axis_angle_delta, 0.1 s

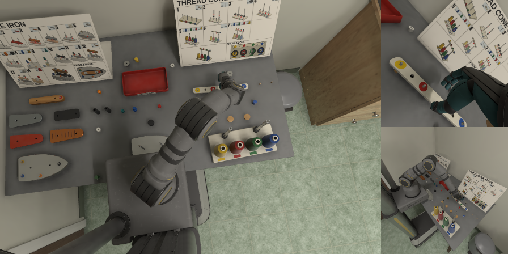R 434 -310 47, -1 0 -100, 100 -6 -1, 42, tips 13 12 104, 18 67 106, 3 67 105. Base. Camera 64 -116 1095, 19 -3 -98, -15 -99 0

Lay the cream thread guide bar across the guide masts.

position: 0.0 0.0 -0.3; rotation: 0.36 -0.93 -0.08 0.1; gripper: 4.2; thumb: 0.0 0.0 0.0; index: 0.0 -0.1 0.0; middle: 0.0 0.0 0.0
